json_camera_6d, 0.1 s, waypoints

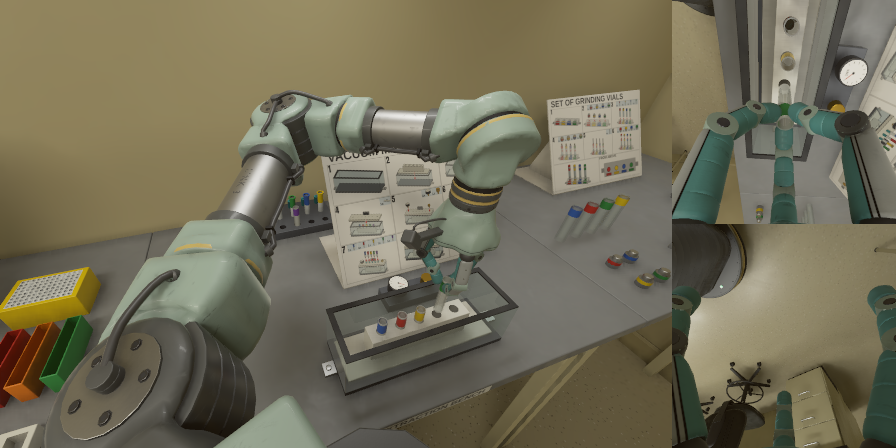R 509 279 -83, 1 80 60, 73 40 -55, 142, tips 0 -84 145, 73 42 146, -72 42 146. L 178 91 479, 0 81 59, -81 -35 48, 10, tips 0 13 146, 10 -6 146, -13 -7 146. Base. Head 51 36. Camera 511, 0 -80 -59
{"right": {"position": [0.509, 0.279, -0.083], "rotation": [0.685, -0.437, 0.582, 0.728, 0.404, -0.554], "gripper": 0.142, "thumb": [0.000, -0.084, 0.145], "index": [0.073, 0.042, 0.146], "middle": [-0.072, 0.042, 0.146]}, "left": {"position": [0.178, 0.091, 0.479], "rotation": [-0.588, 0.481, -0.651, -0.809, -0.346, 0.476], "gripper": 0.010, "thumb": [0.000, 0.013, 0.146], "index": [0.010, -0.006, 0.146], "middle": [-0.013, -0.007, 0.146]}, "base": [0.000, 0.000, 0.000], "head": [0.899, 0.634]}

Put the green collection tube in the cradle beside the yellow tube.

{"right": {"position": [0.509, 0.278, -0.083], "rotation": [0.683, -0.436, 0.587, 0.731, 0.401, -0.553], "gripper": 0.142, "thumb": [0.000, -0.084, 0.145], "index": [0.072, 0.041, 0.146], "middle": [-0.072, 0.041, 0.146]}, "left": {"position": [0.178, 0.096, 0.483], "rotation": [-0.601, 0.477, -0.641, -0.799, -0.352, 0.487], "gripper": 0.000, "thumb": [-0.001, 0.000, 0.139], "index": [-0.004, 0.001, 0.138], "middle": [0.003, 0.004, 0.136]}, "base": [0.000, 0.000, -0.001], "head": [0.898, 0.634]}
